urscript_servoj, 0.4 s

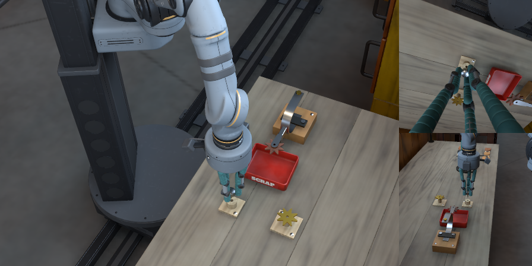R joints 57 10 45 109 -7 30 -107, 287 -464 73, 1 0 -100, -51 86 0, 20. Torso joints 706. Base. Camera 280 -1242 1212, -4 64 -76, 100 -1 -6
servoj([1.0012, 0.1698, 0.7855, 1.9007, -0.1191, 0.5298, -1.8594])
rq_move(216)
set_torso([0.706])
set_base([0.000, 0.000, 0.0000])

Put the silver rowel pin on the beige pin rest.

servoj([0.9957, 0.1709, 0.8098, 1.8995, -0.1109, 0.5031, -1.8490])
rq_move(230)
set_base([0.000, 0.000, -0.0002])
